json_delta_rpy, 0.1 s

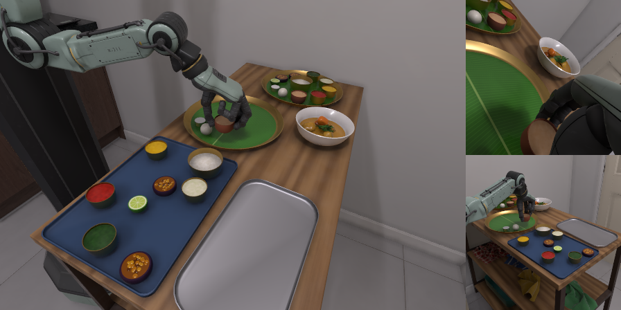R 493 277 71, 0 0 -100, 76 65 0, 49, tips 20 22 148, 31 90 150, 8 90 149, -14 51 67. Base. Camera 874 -172 456, -46 60 -65, 77 63 4

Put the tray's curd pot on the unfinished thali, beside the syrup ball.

{"arm": {"grip": 0.30}}
